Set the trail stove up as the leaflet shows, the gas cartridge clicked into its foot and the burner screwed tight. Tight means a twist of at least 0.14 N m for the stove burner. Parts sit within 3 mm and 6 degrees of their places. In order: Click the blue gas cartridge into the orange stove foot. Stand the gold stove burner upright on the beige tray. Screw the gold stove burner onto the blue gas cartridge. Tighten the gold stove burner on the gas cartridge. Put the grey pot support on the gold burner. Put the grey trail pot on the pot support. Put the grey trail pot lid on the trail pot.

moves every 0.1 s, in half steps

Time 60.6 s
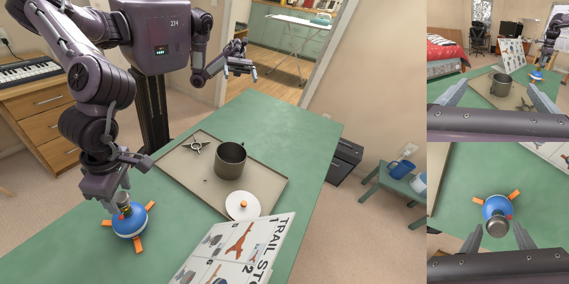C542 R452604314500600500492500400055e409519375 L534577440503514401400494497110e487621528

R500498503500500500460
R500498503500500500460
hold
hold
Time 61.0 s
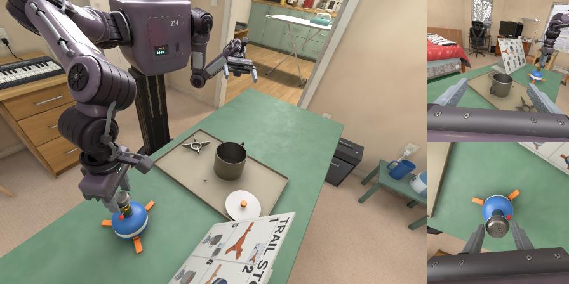C542 R452604313500600500491500400041e410519375 L535577440503514401400494497110e487621528

R498498504500500500460
hold
hold
R500498503500508500500
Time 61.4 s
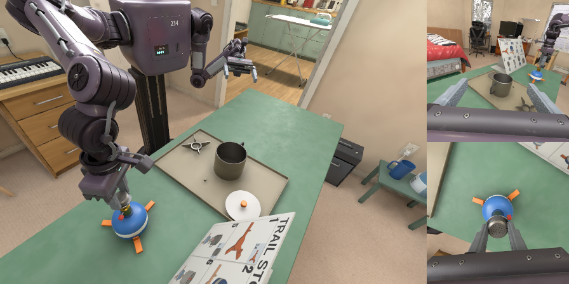C542 R452604314500600500491500400035e409519375 L535577440503514401400494497110e487621528

R500498503500546500500
R500500503500586500500
R500500503499604499500
R500500503499608499500
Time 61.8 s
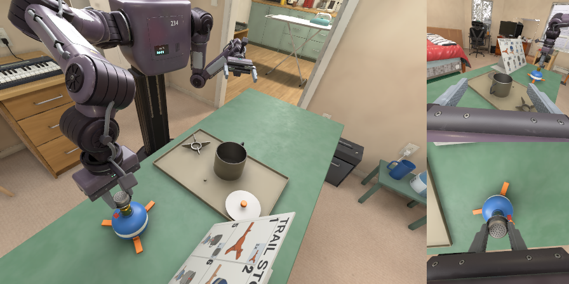C542 R452604314500600500433500426035e409522374 L535577440503514401400494497110e487621528

R499500501500608500500
R500500503500608500500
R500500503499608499500
R499500501499606499500e504504499
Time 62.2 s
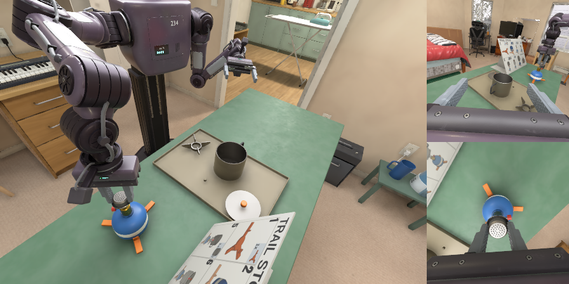C542 R452604314500600500400500498035e408526372 L535577440503514401400494497110e487621528

R499500501500606500500
R500500503500608500500e508502500
R500500503500608500500e507498502
R500500503500608500500
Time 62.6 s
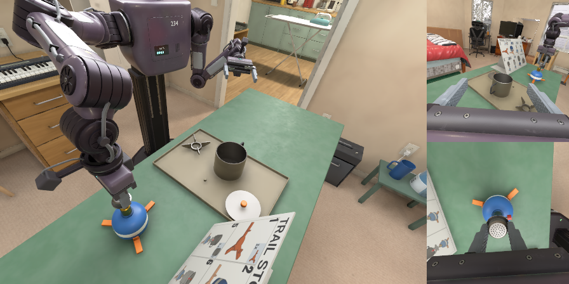C542 R452604314500600500430500572035e409526373 L535577440503514401400494497110e488621528

R499500501500608500500e506502500
R499500501499608499500
R500500503499608501500e504502502
R500500503500608500500e507500502
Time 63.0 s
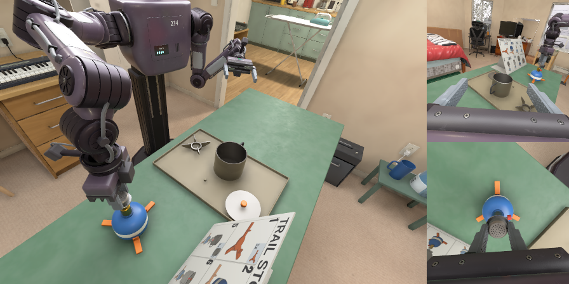C542 R452604314500600500505500600035e409526373 L534577440503514401400494497110e487621528

R500500503500608500500e507498502
R500500503500608500500
R500500503499608501500e507500502
R498500504500608500500
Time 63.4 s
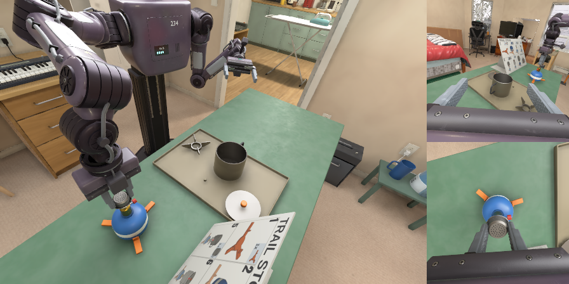C542 R452604313500600500577500564035e409526373 L534577440503514401400494497110e488621528

R498500504500608500500e506500500
R500500503500608500500
R500500503499606501500
R498500504500600500500
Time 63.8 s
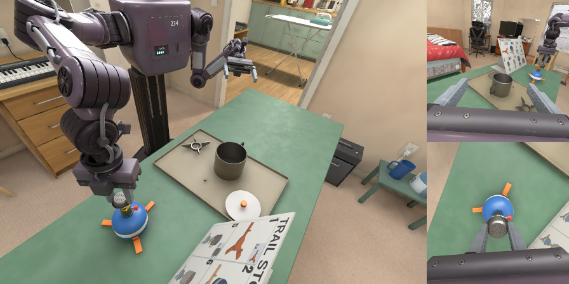C542 R453604313500600500600500498035e409527372 L534577440503514401400494497110e488621528

R498500504500562500500
R500500503500522500500
hold
hold
R500500503500498500520
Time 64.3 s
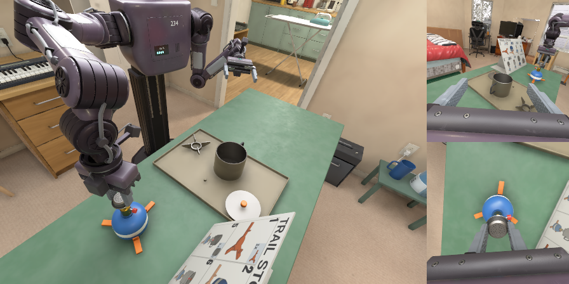C542 R452604313500600500596500470035e408528372 L534577440503514401400494497110e488621528

hold
hold
hold
hold
hold
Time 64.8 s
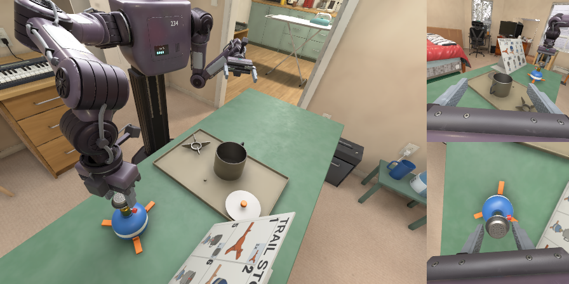C542 R452604313500600500596500471055e408528372 L535577440503514401400494497110e488621528

R498496504499494501500
R498496504499458501500e508490503
R498498504500418500500
R501496504500400500500
